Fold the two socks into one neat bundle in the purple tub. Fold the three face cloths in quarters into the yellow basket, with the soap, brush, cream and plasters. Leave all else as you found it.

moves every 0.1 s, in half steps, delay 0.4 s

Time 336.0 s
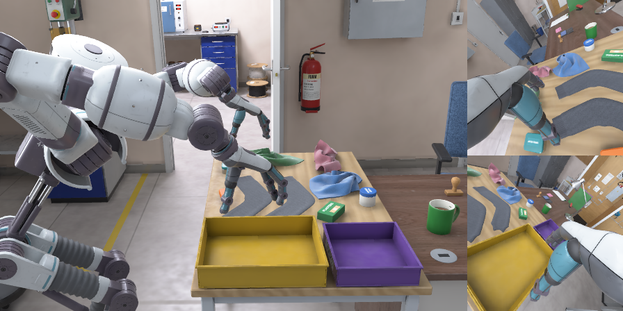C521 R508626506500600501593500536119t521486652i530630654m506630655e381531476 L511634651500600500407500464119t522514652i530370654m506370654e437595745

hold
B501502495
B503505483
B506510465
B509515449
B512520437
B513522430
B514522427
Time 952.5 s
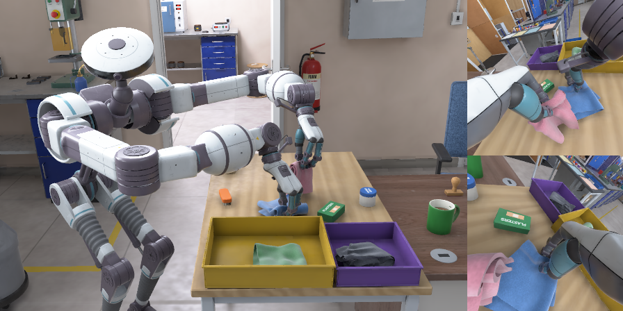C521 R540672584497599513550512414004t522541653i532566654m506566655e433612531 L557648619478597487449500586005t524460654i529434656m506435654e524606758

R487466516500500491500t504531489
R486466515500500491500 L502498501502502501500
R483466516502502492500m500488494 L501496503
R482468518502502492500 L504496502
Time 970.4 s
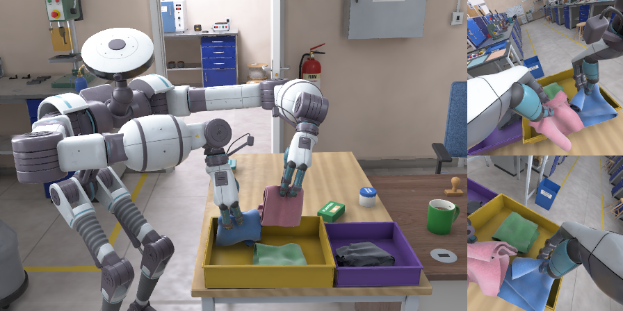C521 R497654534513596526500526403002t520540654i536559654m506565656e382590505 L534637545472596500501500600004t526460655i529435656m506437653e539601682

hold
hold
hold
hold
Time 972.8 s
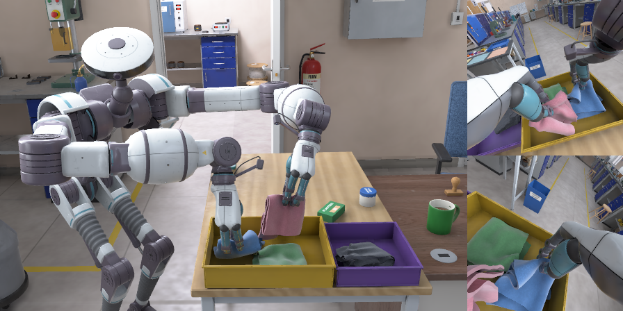C521 R497665514503599514491515402002t520540654i536560654m506565656e386593505 L535641537471596499497500600004t526460655i529435656m506437653e538602675

R500514496495500502500
L500500500
R500502500
hold
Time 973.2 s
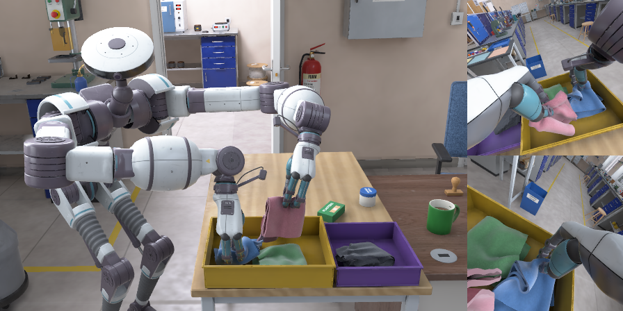C521 R497669512501599510490510401002t520540654i536560654m506565656e388595506 L535642536471596499496500600004t526460655i529435656m506437653e537603674

hold
hold
hold
hold
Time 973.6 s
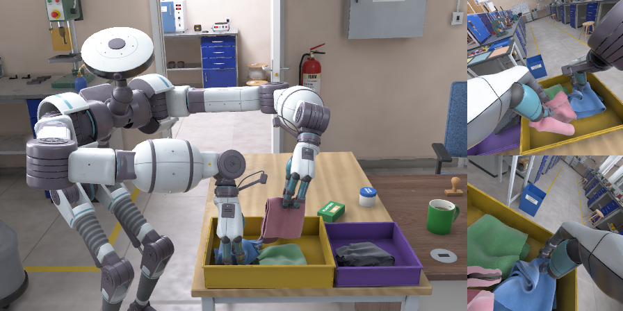C521 R497671511501600508490509401002t520540654i536560654m506565656e388595506 L535642536471596499496500600004t526460655i529435656m506437653e537603675

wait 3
Rt505530489i493489495m500489494
R499500497t503514495i494501499m499502497
Rt502496499i496518501m499516500
R500500496t503488500i497523500m500520499
Rt504486500i498522499m501516498
R500500496t502489500i498514499m501511498
Rt500497500i499504500m501507499
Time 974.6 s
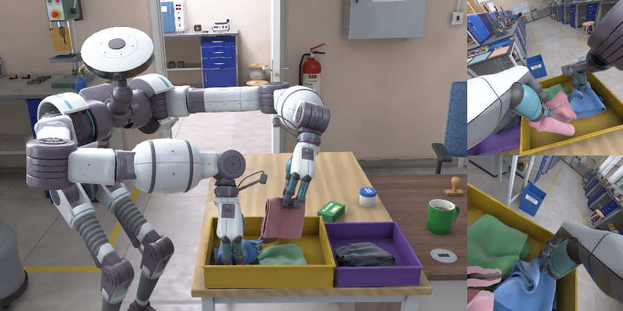C521 R497671511501600508490508401005t518541653i532564655m505568655e388595506 L535642536471596499496500600004t526460655i529435656m506437653e537603675

R499498497
R499498497i500498501m500502501
R500498496t500501500m500500501
R500500496t500501500m500499501
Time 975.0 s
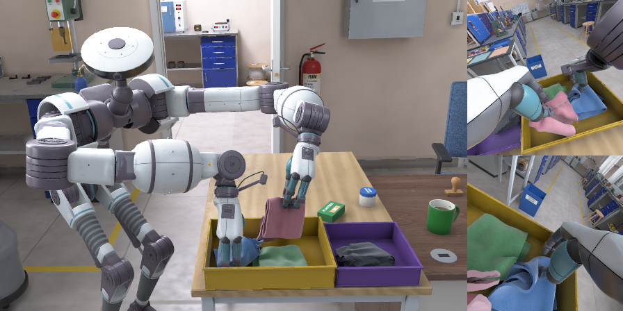C521 R497671510501600508490508401039t522528653i530588654m506588653e388595506 L535642536471596499496500600004t526460655i529435656m506437653e537603675

Rm500498501
Rm499498500
Rm499497500
hold
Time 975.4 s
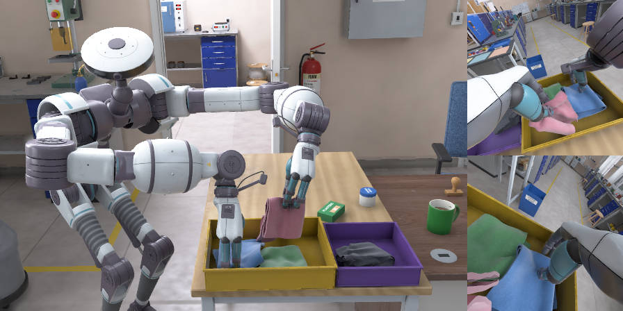C521 R497670510501600508490508401038t522529653i529587655m506590654e388595506 L535642536471596499496500600004t526460655i529435656m506437653e537603675

hold
R499494497501500498500
R499488497499500497500e494490499
R496480498498498495500e487484498
R496476500497498492500
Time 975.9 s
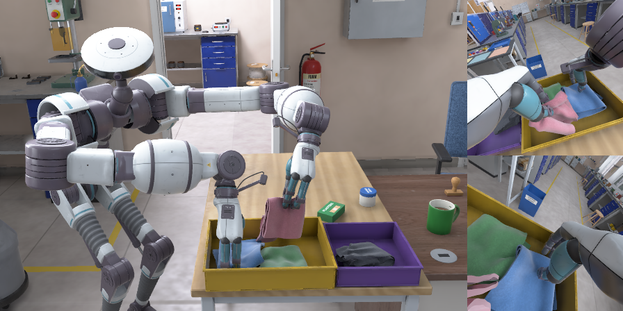C521 R497670510501600508490508401036t522530653i529586655m505586655e388595506 L535642536471596499496500600004t526460655i529435656m506437653e537603675

R496472500496498491500
R496470500496498491500
R495468502496498491500
R494466504496496491500
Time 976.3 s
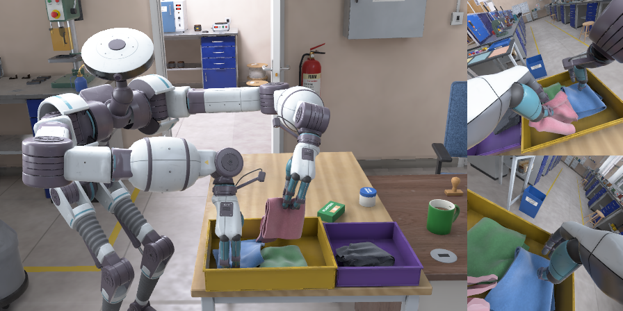C521 R496667509504600507491508401036t522530653i529586655m505586655e385593505 L535642536471596499496500600004t526460655i529435656m506437653e538603675

R494468508495496493500
R493468510495496493500e480480499
R493472510495496493500
R495474511496496494500
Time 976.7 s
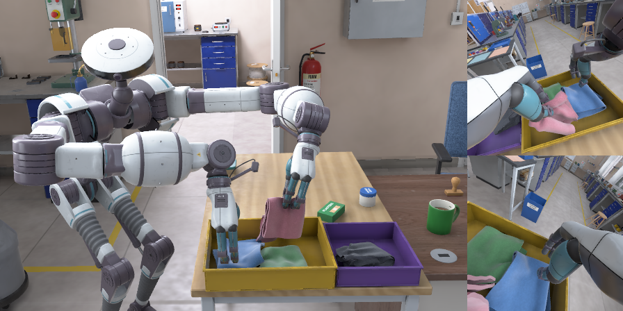C521 R495660509511599504494504400036t522530653i529586655m505586655e380591504 L535642536471596499496500600004t526460655i529435656m506437653e538603675

R495482509498496495500
R496486507497498496500
hold
hold
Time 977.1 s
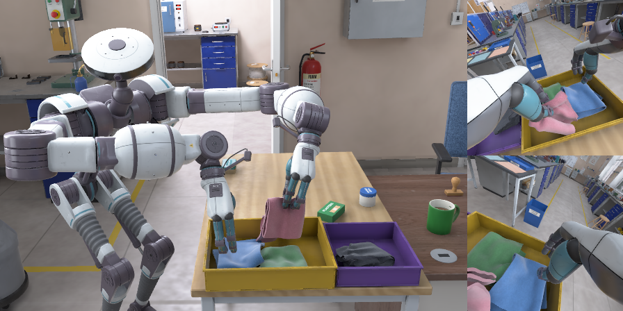C521 R494655511516599501497501400036t522530653i529586655m505586655e377588504 L535642536471596499496500600004t526460655i529435656m506437653e538603675

hold
R503500504500494500500t500499500i500501500m500502500
R503500508499488502500
R502500514499482502500
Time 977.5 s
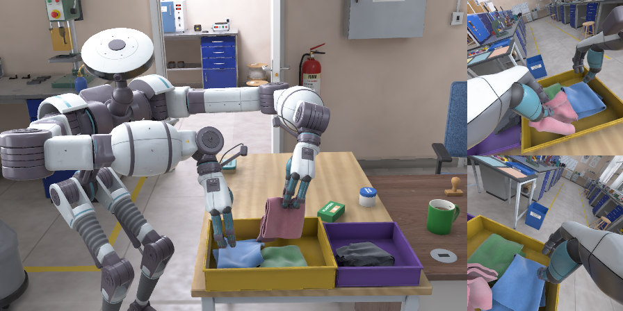C521 R494653512517599500498500400036t522530653i529586655m505586655e376588504 L535642536471596499496500600004t526460655i529435656m506437653e538603675

R502500519496478503500
R503502521496474503500
R503502524496470503500e489496499
R503504524496468503500e483492498
R505502525495466502500
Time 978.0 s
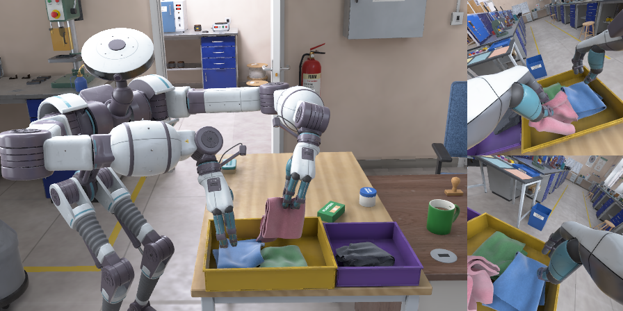C521 R494653514516599501507500400038t522529653i529587655m505588655e374588503 L535642536471596499496500600004t526460655i529435656m506437653e538603675

R503506524496468503500
R504504522496468503500
R504506522496468503500
R504506522496466503500
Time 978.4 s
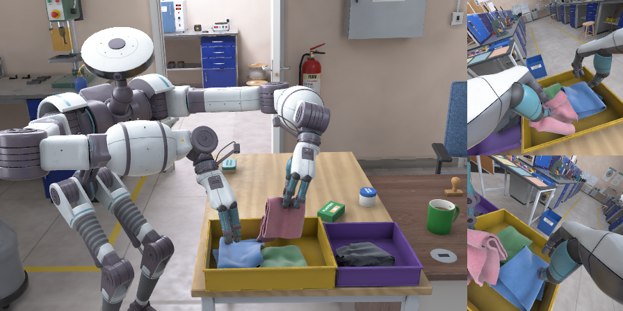C521 R495653519514599500528497404039t522529653i529587655m505588655e372587503 L535642536471596499496500600004t526460655i529435656m506437653e537603675

R503508524496466503500e489502499
R503510524495468502500e487500498
R503512524495468502500e486502497
R504518522495468502500e488508496 Le500496500
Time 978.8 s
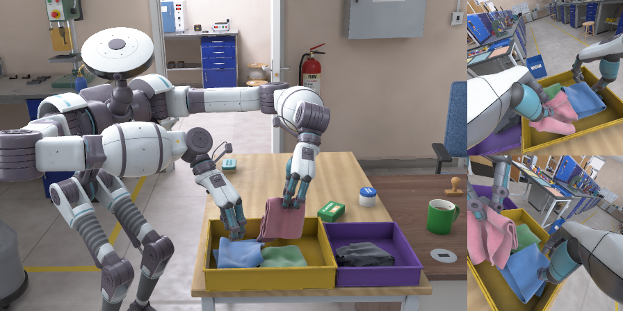C521 R496654524511599500549495413039t522529653i529587655m505588655e369588502 L535642536471596499496500600004t526460655i529435656m506437653e537603675

R505520521495468502500
R504518518497468501500
R501522516497470501500
R501524512497474501500
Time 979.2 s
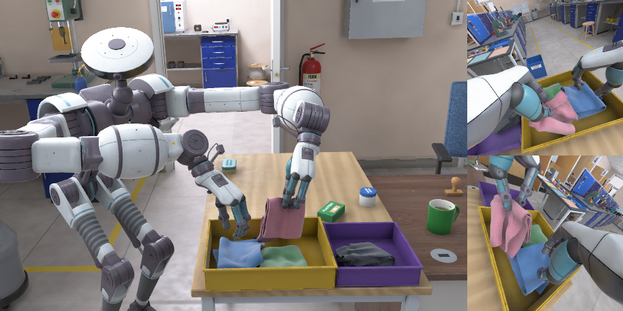C521 R497657529509600498570492429039t522529653i529587655m505588655e367589502 L535642536471596499496500600004t526460655i529435656m506437653e538603675

R502532510497482501500
R501536507499492502500e504508497
R500538504499496502500
R500534504
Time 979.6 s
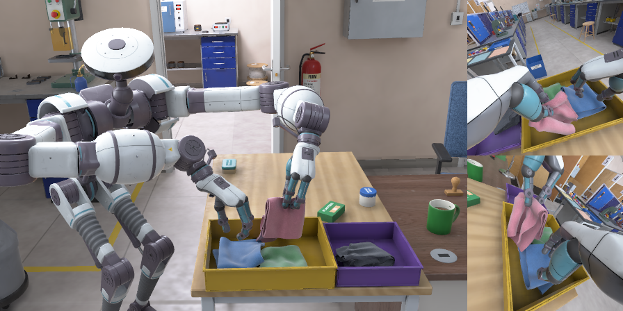C521 R497662533508600497584491446039t522529653i529587655m505588655e365591501 L535642536471596499496500600004t526460655i529435656m506437653e537602675

R501528503498498499500
R499522502498498499500
R499514502
hold
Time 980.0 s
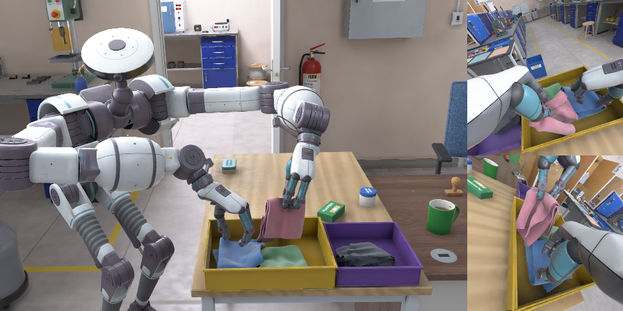C521 R497668534507600496586492450039t522529653i529587655m505588655e366594501 L535642536471596499496500600004t526460655i529435656m506437653e538603675

hold
hold
Ri501500499
R500502500
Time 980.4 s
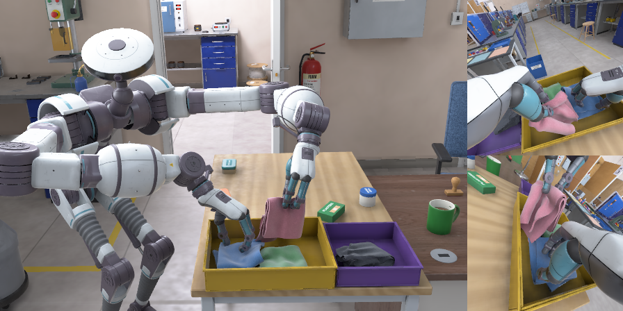C521 R497672534508600495587491451039t522529653i529587655m505588655e366596501 L535642536471596499496500600004t526460655i529435656m506437653e538603675

R500504500
R500504500i500501500
R500504500
R500504500m501500500
R500504500t500499500
R500504500
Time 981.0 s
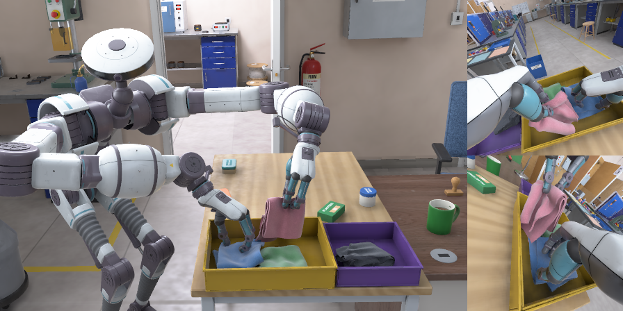C521 R497672534508600495587491451039t522529653i530587654m505588655e367596501 L535642536471596499496500600004t526460655i529435656m506437653e538603675

R500506500i500500501m500499500
hold
hold
R500504500
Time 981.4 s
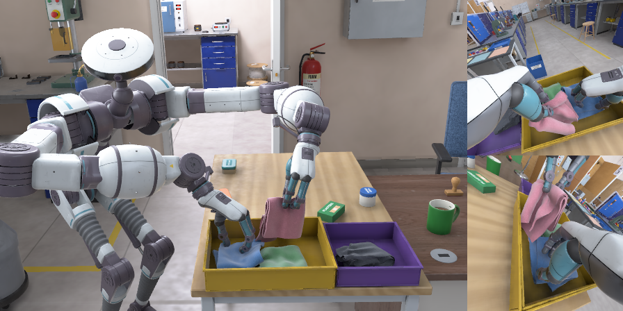C521 R497673534508600495587491451039t522529653i530588654m506588655e367596501 L535642536471596499496500600004t526460655i529435656m506437653e538603675

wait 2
R501504498t500503500i500495500m500496500
R504506497t500505500i500494500m500495500
R504506497i500493500m500495500
R504506497t500505500i500493500m500495500
R504506497t500504500i500493500m500495500
